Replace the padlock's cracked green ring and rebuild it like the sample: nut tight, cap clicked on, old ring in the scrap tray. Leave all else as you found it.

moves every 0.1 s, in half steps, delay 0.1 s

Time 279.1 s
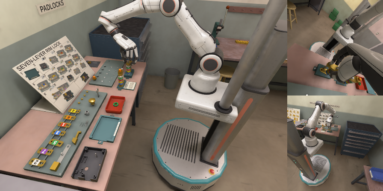C541 R477631487501600492593496463034t521539677i534594678m509594678r485557594l470555585e534537460

hold
hold
hold
Rt500504500i500498500m500498500
Rt500506500i500492500m500492500
R502498500t500506500i500490500m500495500
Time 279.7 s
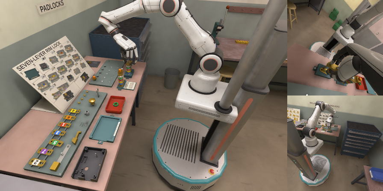C541 R477631487501600492593496463028t521542677i534591678m509592678r485557594l470555585e534536460

Rt500505500i500495500m500501500
Rt500503499i500500499m500498499r500500499
Rt501508498i499498499m499494498r500500497l500501497
Rt501512496i499494498m499490497r501500496l501500496
Rt501514496i499493498r501500496l501501496
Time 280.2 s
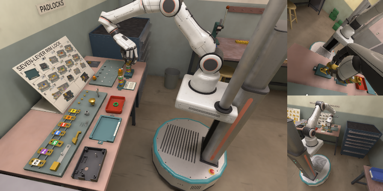C541 R477631487501600492593496463022t522545677i534587678m509590678r485557591l470556582e534537460

Rt501514496m500491497r500500496l501501496
Rr500500496l501501496
Rr500501496l500501497
Rr500501496l500501497
hold
